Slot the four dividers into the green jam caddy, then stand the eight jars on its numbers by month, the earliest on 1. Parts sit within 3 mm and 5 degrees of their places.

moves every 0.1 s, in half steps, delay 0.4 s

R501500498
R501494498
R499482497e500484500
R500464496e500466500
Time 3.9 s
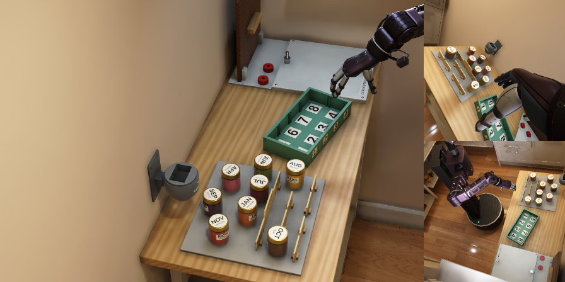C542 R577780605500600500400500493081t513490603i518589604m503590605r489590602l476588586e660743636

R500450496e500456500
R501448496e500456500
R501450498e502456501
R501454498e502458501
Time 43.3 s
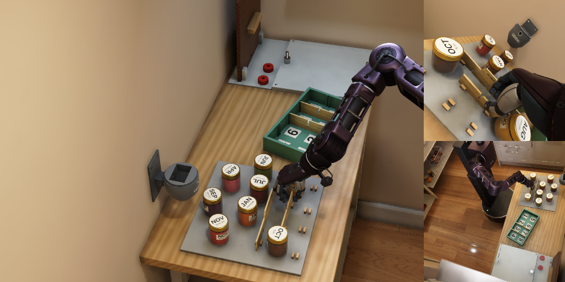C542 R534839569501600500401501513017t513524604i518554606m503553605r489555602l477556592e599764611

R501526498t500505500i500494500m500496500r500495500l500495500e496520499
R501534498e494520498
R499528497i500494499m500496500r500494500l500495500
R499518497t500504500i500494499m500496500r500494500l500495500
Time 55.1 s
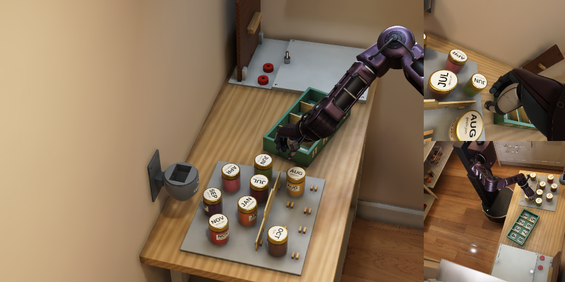C542 R534827600493600504439493579017t513524605i517554605m503554605r489555602l476556592e602752610

R479492444504462501500e487496490
R479494443504462501500e485494490
R478498440504460501500e480496486
R479502438502460501500
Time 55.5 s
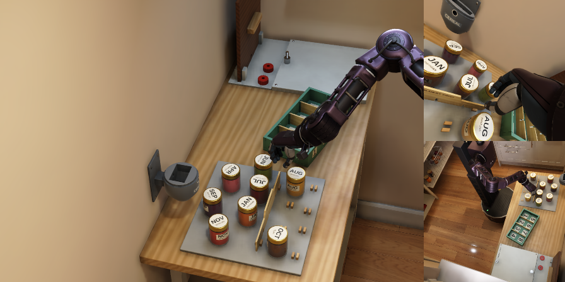C542 R529826590492600504420491559017t513524605i517554605m503554605r489555602l476556592e601754610

R478516440503462499500
R479528444504466500500
R487538463502476501500
R496538481499486502500
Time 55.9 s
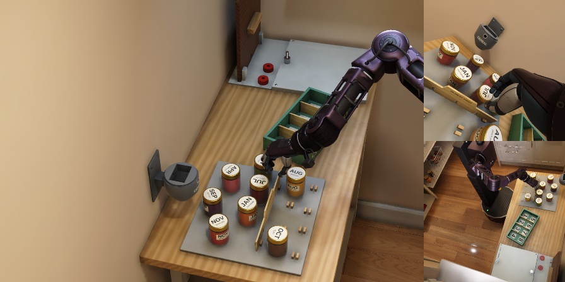C542 R525825578490599505407489535017t513524605i517554605m503554605r489555602l476556592e597753608

R500528496
R501516498500498500500
hold
hold
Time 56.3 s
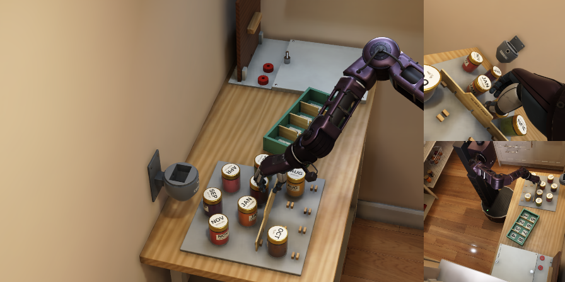C542 R521830568489599504401489512017t513524605i517554605m503554605r489555602l476556592e592756605

hold
hold
R503512499501500503500
R503524497502500507500t500505500i500497500m500495500r500494500l500494500
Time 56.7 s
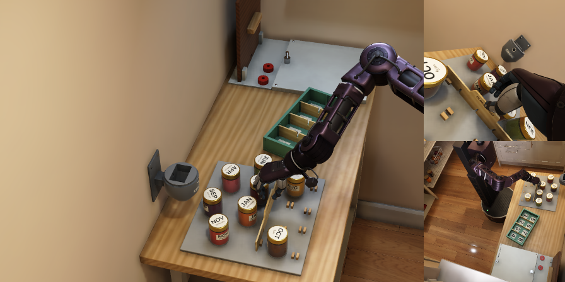C542 R520834568489599503401489509017t513524605i517554605m503554605r489555602l476556592e591760605

R503530497502500507500e500530504
R501528496502500505500t500505500i500497500m500495500r500494500l501494500e494522498
R499520497501500498500t500505500i500496500m500495500r500494500l501494500
R496510499497500490500t500505500m500495500r500494500l500494500
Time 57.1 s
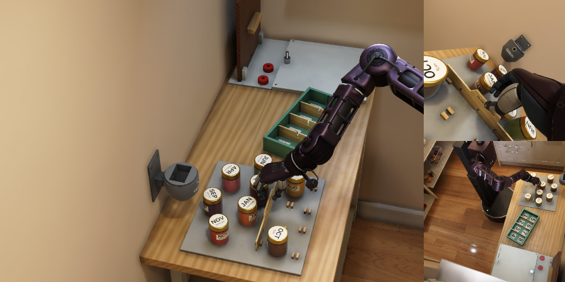C542 R521836568488599504401488509017t513525605i517554605m503554605r489554602l476556592e591761605

R496502499497500486500t500505500i500496500m500495500r500495500
R496500499495500485500t500505500i500496500m500495500e492492493
R498500499495500485500t500500499m500499500
R498498499497500486500t500505498i500499500m500499499r500498499l500499500e497496497
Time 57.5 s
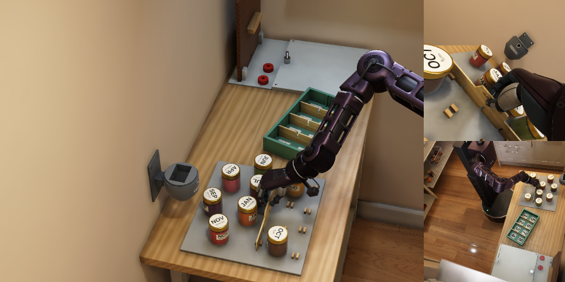C542 R521841568487599504401486509005t513531605i517550605m503547605r489546603l477547592e590765605

R499494497t500506498
R499486497499500497500t500507498m500498499r500498500l501498500
R501474496t500506499
R503466497
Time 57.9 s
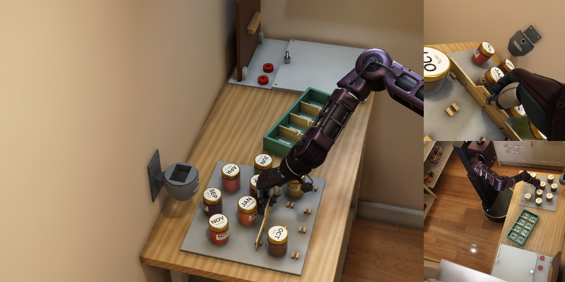C542 R520841568497600501400497509001t513532605i517547605m503544606r489543603l476544592e589763604

R503466499
R501470498i500497499
R500480496
R500490496
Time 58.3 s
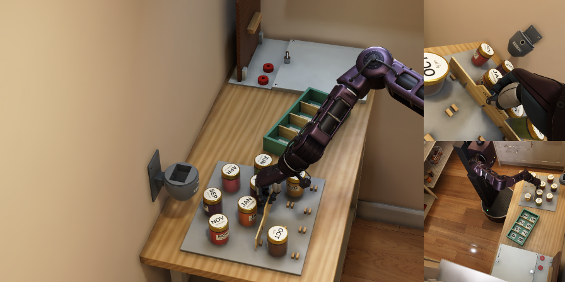C542 R520837568500600500400500509001t513533605i518548606m503545606r489541603l477542592e589761603

hold
R501498498
hold
hold
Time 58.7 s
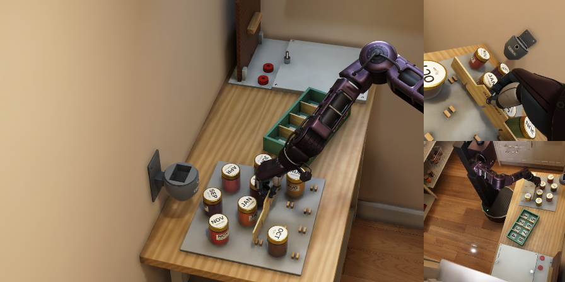C542 R520833568500600500400500509001t513533605i518548606m503545606r489541603l477542592e590757604

R501476498e503478497
R503452503500502500500e511460498
R509428514503504499500
R517418534503504499500
R526426560501506498500
R533446580500506500500
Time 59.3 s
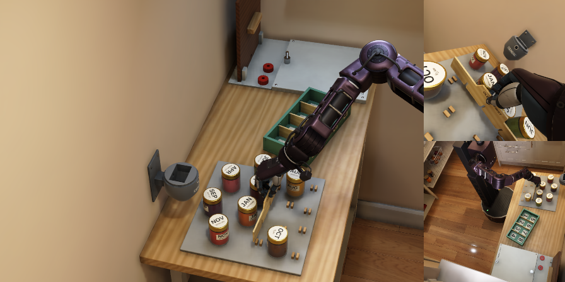C542 R520831568500600500400500509001t513533605i518548606m503545606r489541603l477542592e590756604

R538470594502506501500e578508548
R541488600503508499500
R542498602503508499500e574532542
R542502602503508499500e574532535
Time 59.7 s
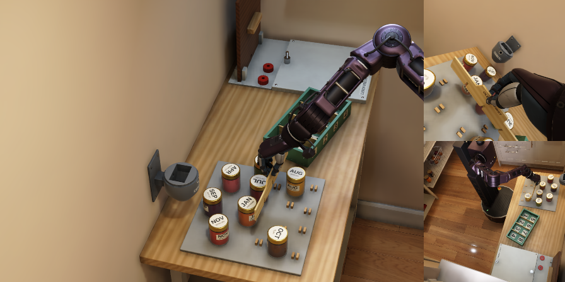C542 R523816575500600501401500512001t513533605i518548606m503545606r489541603l477542592e599746606

R542504602503508499500
R543504600503508499500
R542502602503508499500
R543502600503508499500t499505498
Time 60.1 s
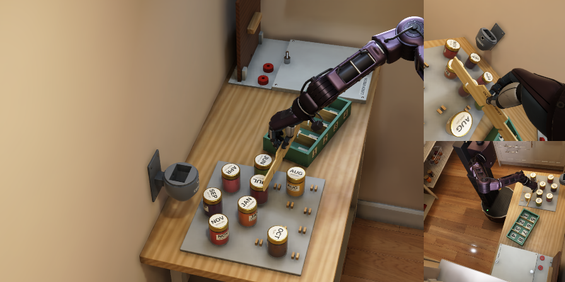C542 R531812595500600502401500517001t513533605i518548606m503545606r489541603l477542592e614749615

R542502602502508501500
R540504601502508501500
R542508602503506499500
R541514600503506499500
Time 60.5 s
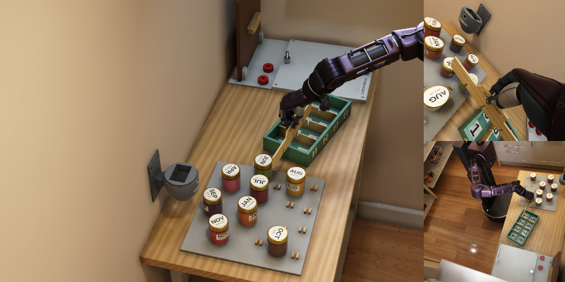C542 R540813617501600503403500523001t513533605i518548606m503545606r489541603l477542592e627754620

R536526589503506499500
R530540576503506499500
R520544547
R509540521
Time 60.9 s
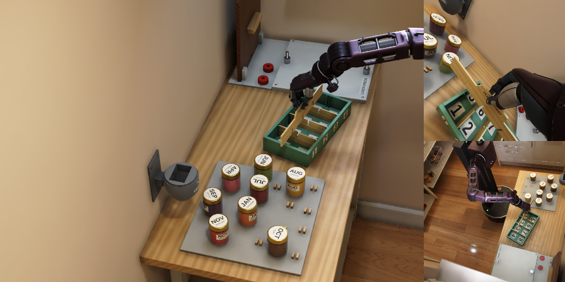C542 R549815638501600503404500528001t513533605i518548606m503545606r489541603l477542592e636759622

R503528503
R499514497
R500504496
hold
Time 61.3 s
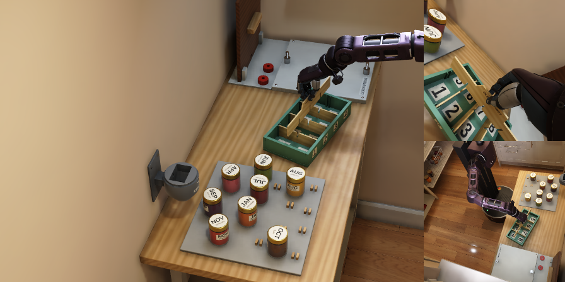C542 R555822654502600504405500531001t513533605i518548606m503545606r489541603l477542592e637764622

hold
hold
R499504497501502503500
R500510496
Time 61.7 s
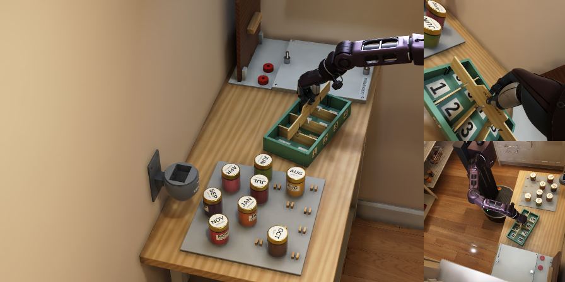C542 R555826655502600505405500531001t513533605i518548606m503545606r489541603l477542592e637765622

R501514496
R500514496
R498510493
R497504492
R500504496497500503500
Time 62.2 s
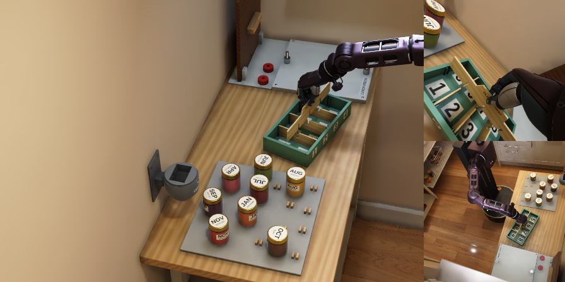C542 R555827655501600505405499532001t513533605i518548606m503545606r489541603l477542592e637766622

R503508499494500504500
R502510501496500505500
R501508498
R501504498
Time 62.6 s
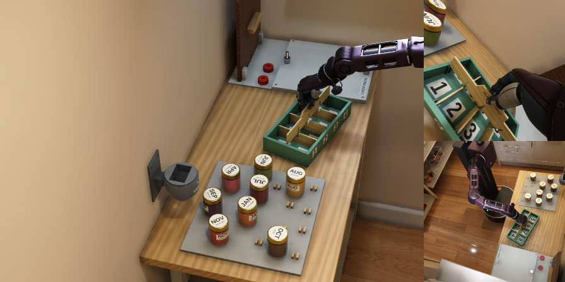C542 R555830654501600505405499532001t513533605i518548606m503545606r489541603l477542592e636767622

hold
hold
hold
R500502496
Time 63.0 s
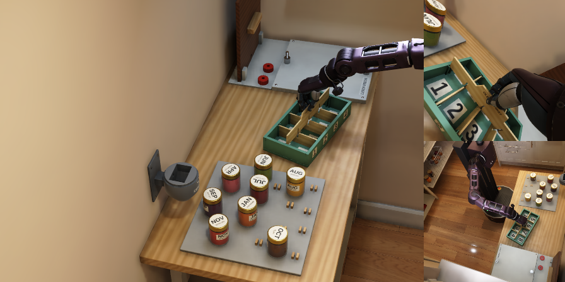C542 R555832654498600502405498532001t513533605i518548606m503544606r489541603l477542592e637768622

R500508496
R500518496
R500524496
R500524496
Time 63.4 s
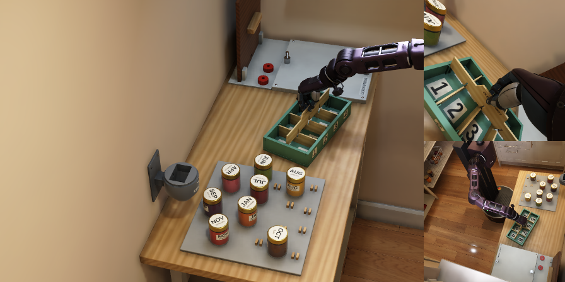C542 R555832654498600502405497532001t513533605i518548606m503544606r489541603l477542592e637768622

R500524496
R499520497
R501518498
R499510497e493500502
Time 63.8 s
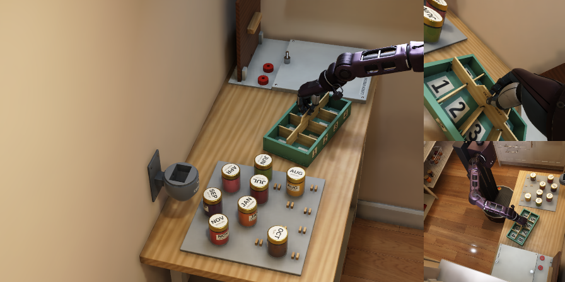C542 R555836654498600502405498532001t513533605i518548606m503544606r489541603l477542592e636769622

R501506496
R501502496
hold
hold
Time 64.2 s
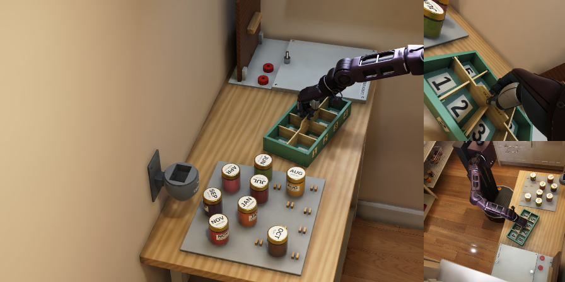C542 R555840654498600502405498532001t513533605i518548606m503544606r489541603l477542592e635771622

Rt500502499i500499499m500499499
R499496497t500499500i500499500m500499500
R499480497t500498500i500502500m500502500r500502500l500502500
R499460497t500496500i500505500m500505500r500505500l500504500
R501442496t500492500i500509500m500510500r500511500l500513500
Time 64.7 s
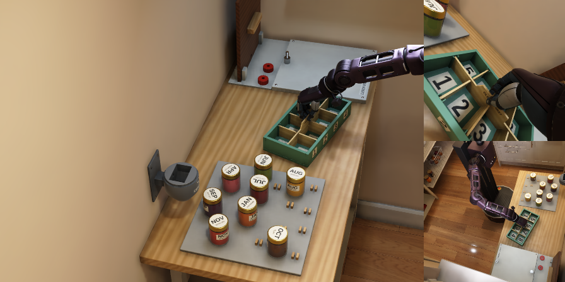C542 R555841654498600502405497532001t513533605i518548606m503544606r489541603l477542592e634771622

R501436496500500500500i500505500l500512500
R501462496t500496500i500501500r501507499
R501498498r500505500l500504500
Rm501500500r500503500
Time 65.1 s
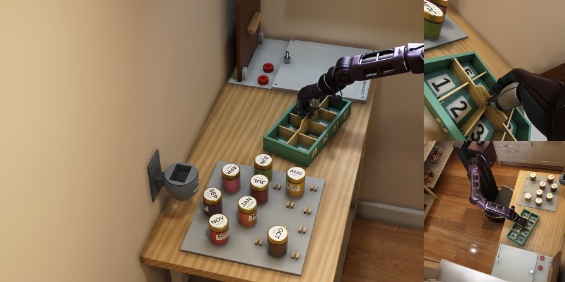C542 R555837654498600502405498532005t513531605i518550605m503546605r489543603l477544592e635770622

R499506497
hold
hold
hold
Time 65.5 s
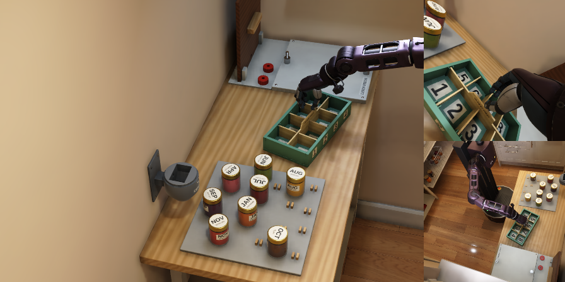C542 R555830654498600502405498532017t513524605i518554605m503554606r490553602l477556592e637768622

Rt500499500i500502501
Rt500492501i501510502m500505501r501496498l500499499
Rt499480502i501521502m500517502r501485487l503489495
Rt500471499i502529499m501527501r502479470l505479483
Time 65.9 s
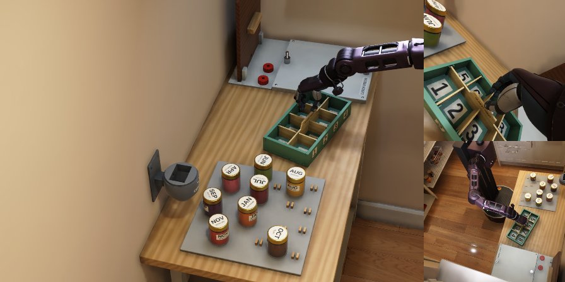C542 R555831654498600502405498532017t513524605i518554605m504554606r489554602l477556592e637768622

Rt500473497i501523497m502528499r502484462l505478468
Ri501514496m501520497r501495472l502488468
Rm501510498r500501483l501498477
Rr500502494l500501492
Rr500501497l500500498
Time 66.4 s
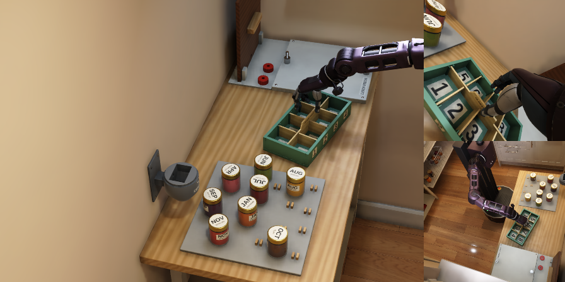C542 R555831654498600502405498532054t512506607i519575608m504570608r491539588l481544586e637768622

R496496488t500509501i500492500m500488500r500500498l500500498
R486494471
R473492449t500508501i500495500e486484499
R462488427t500505500i500499499
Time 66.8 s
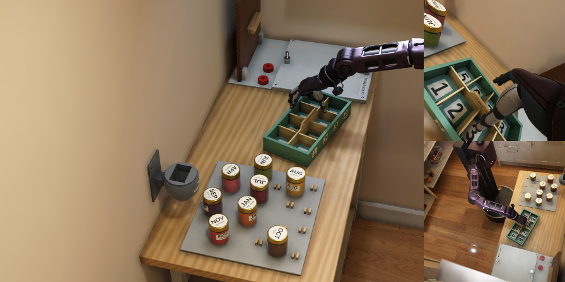C542 R555831654498600502405498532081t512490603i520585605m505589605r492534557l482532552e637768622

R455486412498500499500t500505501m500498500l500500499
R452486404t500502500m500499500
R450486403
R448486402500498500500m500501500e450484491
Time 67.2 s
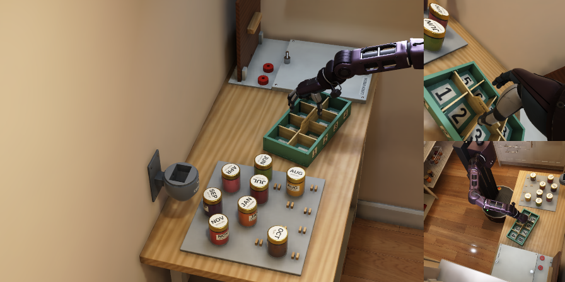C542 R552831649498600502405498532067t513498604i519578606m505578605r492534555l482532551e636766622

R449486401e447480488
R450486403
R450486403498500499500
R450484403
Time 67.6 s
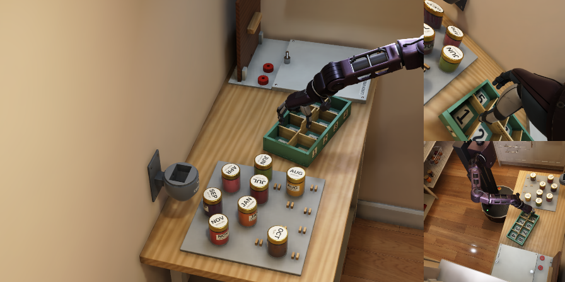C542 R542828631499600502405498532063t513502605i519578605m505577605r492534555l482532550e629763621

R450486401e433488474
R450486401500498500500e428482465
R450486403e427486461
R450486403
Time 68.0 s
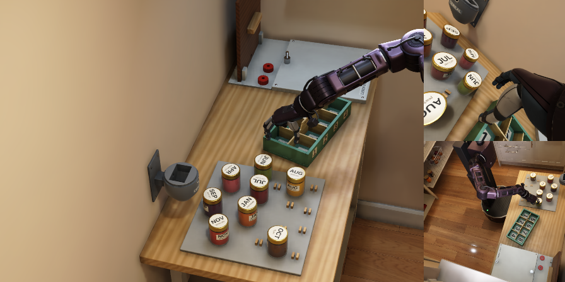C542 R532825612499600501405498531064t513501605i519578605m505578605r492534555l482532550e617760619

R450488403498500499500
R450494403
R452506408e432500443
R459522418500498500500
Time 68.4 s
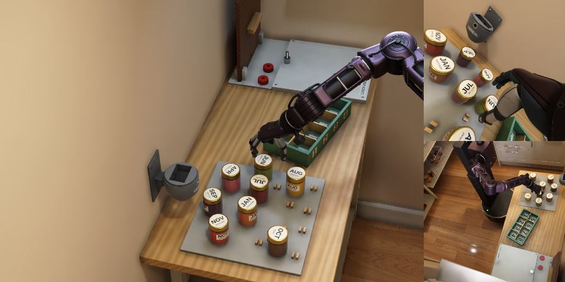C542 R521823592499600501405499530064t513501605i519578605m505578605r492534555l482532550e602757612

R472536440
R486542469
R495534490
R501520498
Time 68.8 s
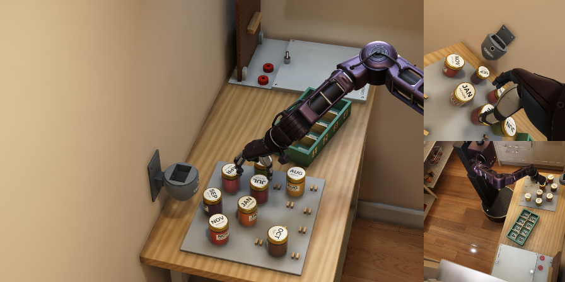C542 R510822573500600500405500531064t513501605i519578605m505578605r492534555l482532550e588757601

R501508498
hold
hold
hold
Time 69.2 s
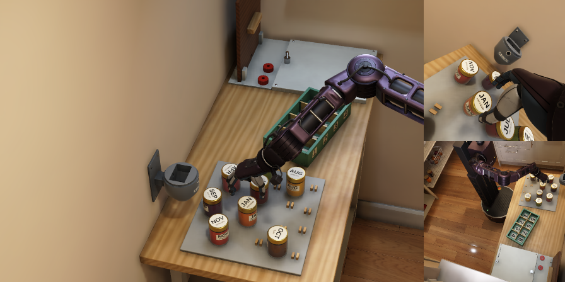C542 R506829565500600500405500530064t513501605i519578605m505578605r492534555l482532550e581762596

R503514497t500503500i500498500m500499500
R503528497t500508501i500495501m500496500r500500499l501501499
R501534496t500510500i500489500m500490500r500500501l501500500
R501530496t500503500i500498500m500498500r500500501
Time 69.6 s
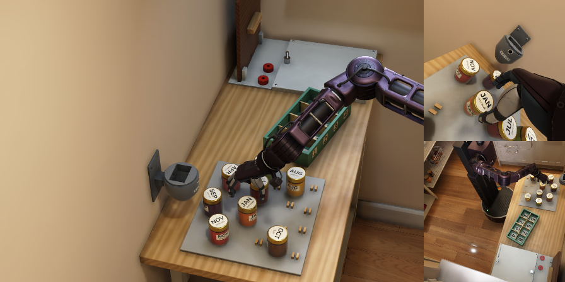C542 R506831565500600500405500530064t513501605i519578605m505578605r492534555l482532550e581763596

R501520496t500508499i500496499m500496499r500500499l500500499
R501510498t500497500i501500500m500495500r500500499l500500501
R501502498i501500500m500495500
Rt500504500i500498500m500499500l500500501
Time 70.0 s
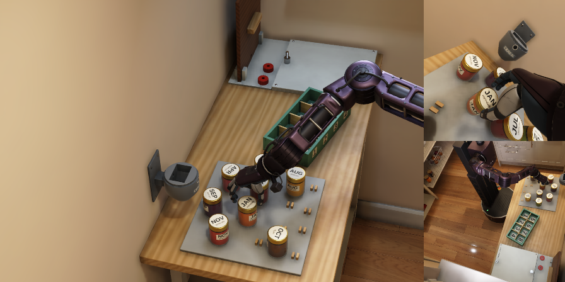C542 R506836565500600500405500530049t513509605i519570606m505571605r492534555l482533550e580766596

Rt501513499i499494500m500497499r500500499l500500498
Rt501520497i499491499m500494498r500500497
Rt501519497i499491499m500491498l501500498
Rt501519497i499490499m500490498l501500498
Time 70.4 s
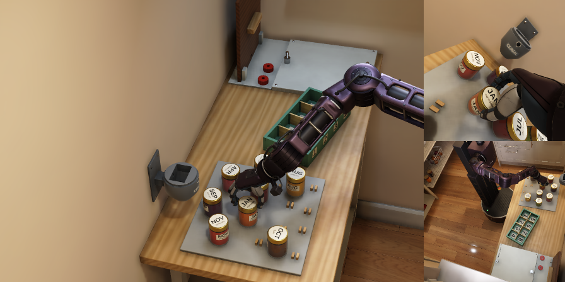C542 R506838565500600500405500530050t513507605i520571605m505569605r492534555l482533550e580768595

R501490498r500500498
R501482498i499490499r500500498l500500498
R501470498r500500498l500500498e504474501
R501462496
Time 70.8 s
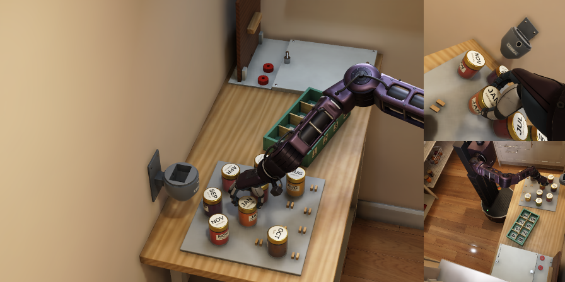C542 R507838565500600500405500530046t513511605i520569605m505569605r492534552l482533548e580768595

R501464496t500519497r500500498l500501498
R501470496
R501480498
R499488497
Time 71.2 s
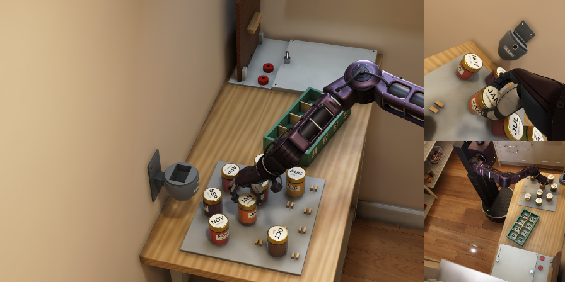C542 R507834566500600500405500530045t513511605i520569605m505569605r492533550l482533546e580766596

Rr500501499l500501499
R501496496
hold
hold
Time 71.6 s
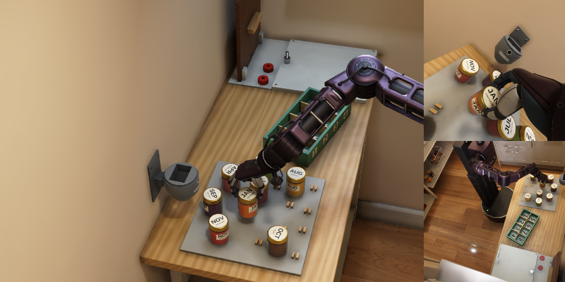C542 R507829565500600500405500530045t512511605i520569605m505569605r492533548l482534544e581762596

Rr499501499
R501486498
R504466500
R519448507
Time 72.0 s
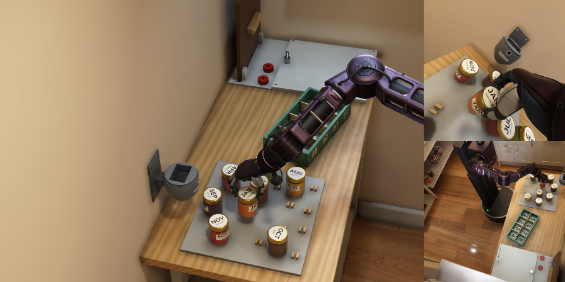C542 R507829565500600500405500530045t512511605i520569605m505569605r492534548l482535543e581762596

R539438522
R561444537e561460547
R577462549e573470554
R584480561e584484559
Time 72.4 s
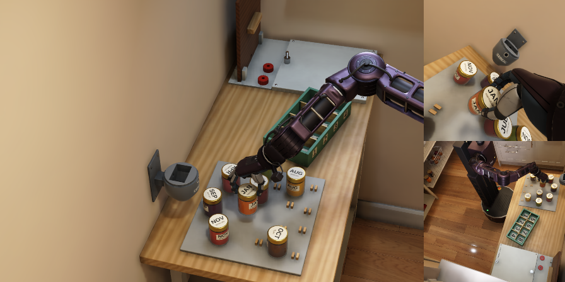C542 R507825566500600500405500530045t512511605i520569605m505569605r491535547l482535543e582760596

R579490572e592494557
R571492581e594500552
R563492587e594506545
R555490590e588504534
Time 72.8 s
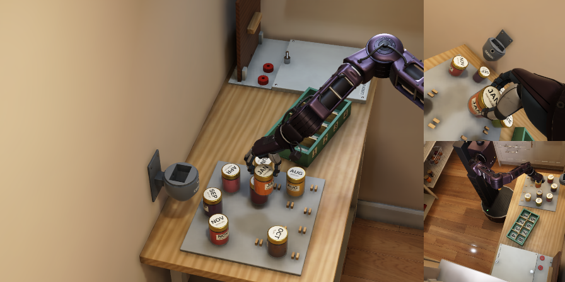C542 R520816574499600500405499530045t512511605i520569605m505569605r491535547l482535543e593753605

R547490594
R542490596
R539490599
R539494599
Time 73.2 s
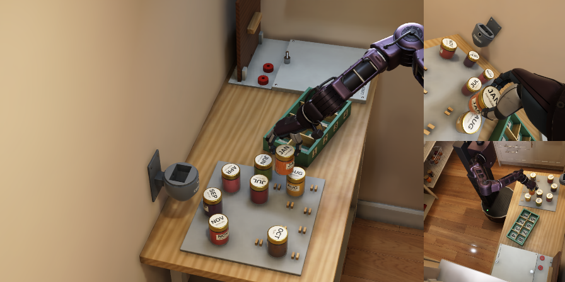C542 R534815591500600500405500530045t512511605i520569605m505569605r491535547l482535543e612753615

R537500598e555514508
R534516588e543516506
R527534575e528520505
R519546550
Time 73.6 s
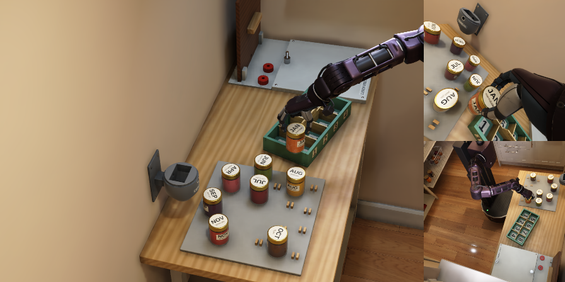C542 R542813612500600500405500530045t512511605i520569605m505569605r491535547l482535543e628756620

R508546523
R503534503
R500518496t502519497r500501500
R500506496
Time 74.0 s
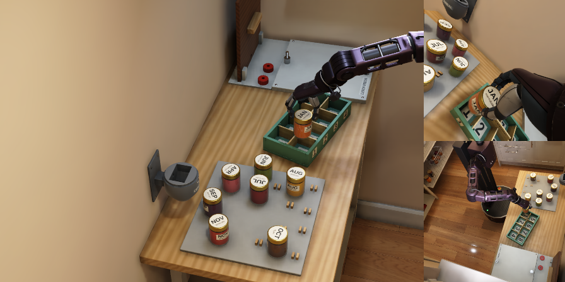C542 R549818629500600500405500530045t512511605i520569605m505569605r491535547l482535543e637759622

hold
hold
hold
R500508496
